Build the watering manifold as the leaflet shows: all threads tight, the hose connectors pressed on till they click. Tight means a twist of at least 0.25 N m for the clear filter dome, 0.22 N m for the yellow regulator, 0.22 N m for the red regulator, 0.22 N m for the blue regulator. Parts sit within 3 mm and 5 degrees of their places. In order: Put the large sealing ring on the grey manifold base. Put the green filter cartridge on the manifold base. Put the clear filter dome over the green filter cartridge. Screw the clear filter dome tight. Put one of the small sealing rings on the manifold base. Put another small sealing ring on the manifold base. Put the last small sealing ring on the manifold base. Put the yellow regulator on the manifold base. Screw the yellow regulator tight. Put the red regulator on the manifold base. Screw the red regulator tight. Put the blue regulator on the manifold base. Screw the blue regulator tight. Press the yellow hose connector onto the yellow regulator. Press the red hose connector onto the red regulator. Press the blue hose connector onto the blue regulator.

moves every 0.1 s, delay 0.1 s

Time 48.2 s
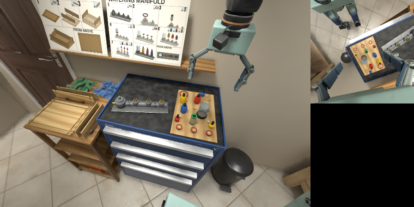C546 R547568341500600501409500541138e540498252

hold
B499501501
B497505502
B494511504
B491516507
B488520509
B485524511
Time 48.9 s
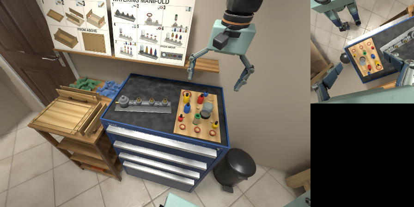C546 R547568341500600501409500541138e540498252

B483528512
B482531514
B480533515
B479535516
B479536516
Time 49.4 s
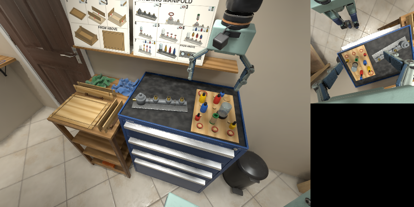C546 R547569341500600501409500541138e538498252

B478536516
B478535516
B479534515
B481532514
B483529513
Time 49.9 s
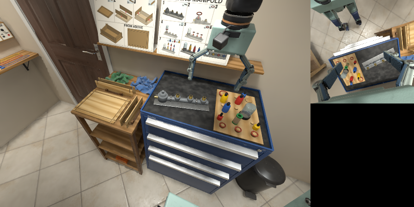C546 R547568341500600501409500541138e538498252

B485526512
B487522510
B489518508
B492513506
B495508504
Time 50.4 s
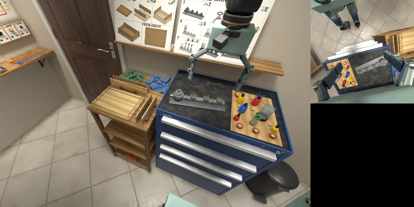C546 R547568341500600501409500541138e540498252

hold
hold
hold
R501500500
R503502501500499499500
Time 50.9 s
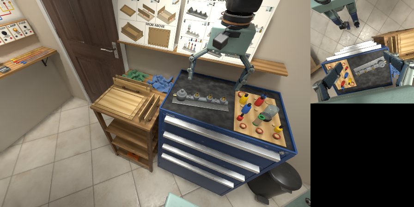C546 R547568341500600501409500541138e540498252

R509506501499497497500
R517510502499495494500
R524513504499492492500
R529516504498490491500
R535518504497488489500e506502509
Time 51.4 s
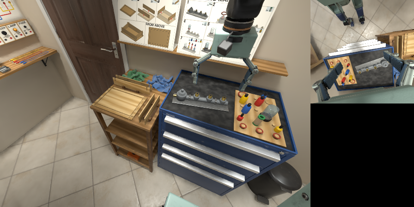C546 R556573342510600499406509532138e541499255

R541520504496484487500e509502510
R546521504495481486500e510503511
R548522505493479486500e511503512
R551522506492476485500e513504512
R551521507491473486500e515504510
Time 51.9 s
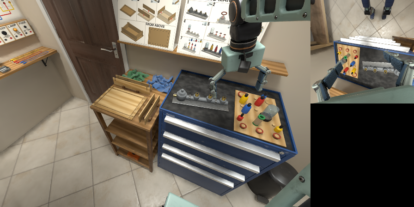C546 R580585344534594496406534496138e547501262

R550520507490471486500e518505509
R549520509489469486500e521505508
R546519511488467487500e523505506
R542518513487464488500e525506503
R536517515487463489500e527507500
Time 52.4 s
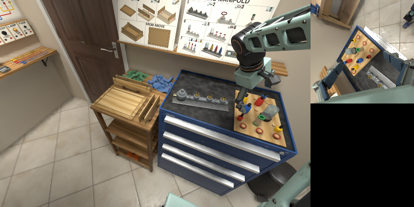C546 R607596349557582504436547439138e559504266

R530516516488464489500e527507497
R524514518489463489500e527507493
R517511519489463490500e527507490
R512508518490463490500e527507487
R506505518492464489500e526506484
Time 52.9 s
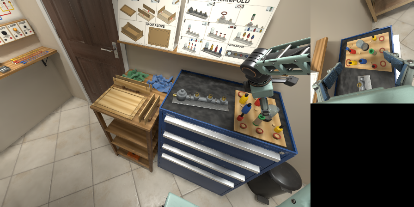C546 R621603358562574527501534406138e575508262

R502501517494467489500e523506482
R498497515496469489500e521507481
R496494513497472489500e519506480
R494492511498474489500e517506481
R493491510498477489500e514506481
